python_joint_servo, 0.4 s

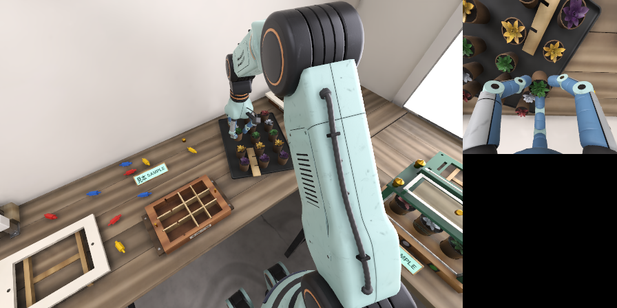R joints 16 31 87 4 52 -83, 514 -147 83, 0 1 -100, 43 90 1, 32, tips 0 -24 146, 20 12 146, -21 13 146. Torso joints 236. Base. Camera 40 170 657, 53 -33 -78, -52 -85 0
arm.servo_j([0.276, 0.549, 1.526, 0.069, 0.909, -1.444])
arm.gripper.move(0.032)
arm.move_thumb(0.000, -0.024, 0.146)
arm.move_index(0.020, 0.012, 0.146)
arm.move_middle(-0.021, 0.013, 0.146)
torso.move(0.236)
base.move(0.000, 0.000, 0.000)

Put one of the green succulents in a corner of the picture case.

arm.servo_j([0.232, 0.428, 1.596, 0.048, 0.958, -1.237])
arm.gripper.move(0.017)
arm.move_thumb(0.000, -0.016, 0.144)
arm.move_index(0.010, 0.005, 0.142)
arm.move_middle(-0.012, 0.007, 0.142)
